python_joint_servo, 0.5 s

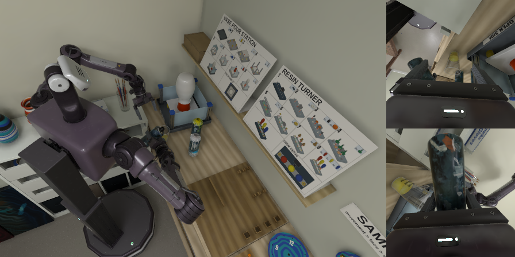R joints -24 72 -29 129 3 15 86, 362 -89 157, 50 84 -20, -48 46 75, 64. L joints 101 32 -115 93 -48 30 -123, 481 30 162, -18 -47 -86, 97 -22 -8, 110. Torso joints 825. Base. Camera -219 -591 1174, 58 25 -78, 50 -86 9
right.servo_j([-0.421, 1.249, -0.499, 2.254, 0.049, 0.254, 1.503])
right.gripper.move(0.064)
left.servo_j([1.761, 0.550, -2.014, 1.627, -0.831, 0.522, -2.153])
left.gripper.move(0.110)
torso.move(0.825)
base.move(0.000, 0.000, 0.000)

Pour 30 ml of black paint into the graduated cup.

right.servo_j([-0.041, 1.005, -0.593, 1.981, -0.441, 0.523, 1.742])
right.gripper.move(0.054)
left.servo_j([1.761, 0.553, -2.013, 1.633, -0.830, 0.519, -2.151])
